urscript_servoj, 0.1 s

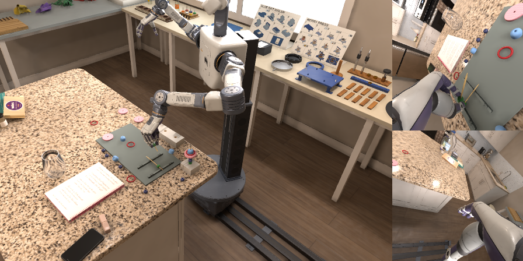R joints -32 64 75 118 84 -98 3, 338 -525 261, 0 0 -100, 100 0 0, 96, tips 15 -12 123, 21 106 124, 4 106 125, -13 107 122, -28 104 102. L joints 107 68 -117 114 -125 75 -118, 517 394 107, -16 25 -95, -96 -26 10, 4, tips 14 -33 125, 16 -59 126, 7 -44 66, -10 -41 59, -21 -40 54. Torso joints 759. Base. Camera 717 1505 1072, -27 -74 -62, -95 32 3
servoj([-0.5611, 1.1178, 1.3100, 2.0680, 1.4664, -1.7048, 0.0584]) # right
rq_move(0) # right
set_thumb([0.015, -0.012, 0.123]) # right
set_index([0.021, 0.106, 0.124]) # right
set_middle([0.004, 0.106, 0.125]) # right
set_ring([-0.013, 0.107, 0.122]) # right
set_little([-0.028, 0.104, 0.102]) # right
servoj([1.8681, 1.1952, -2.0468, 1.9929, -2.1797, 1.3149, -2.0639]) # left
rq_move(245) # left
set_thumb([0.014, -0.033, 0.125]) # left
set_index([0.016, -0.059, 0.126]) # left
set_middle([0.007, -0.044, 0.066]) # left
set_ring([-0.010, -0.041, 0.059]) # left
set_little([-0.021, -0.040, 0.054]) # left
set_torso([0.759])
set_base([0.000, 0.000, 0.0000])

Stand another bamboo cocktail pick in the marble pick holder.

servoj([1.8748, 1.2907, -2.0036, 2.0596, -2.0854, 1.2066, -2.0940]) # left
rq_move(255) # left
set_thumb([0.015, -0.041, 0.123]) # left
set_index([0.017, -0.051, 0.124]) # left
set_little([-0.021, -0.040, 0.053]) # left
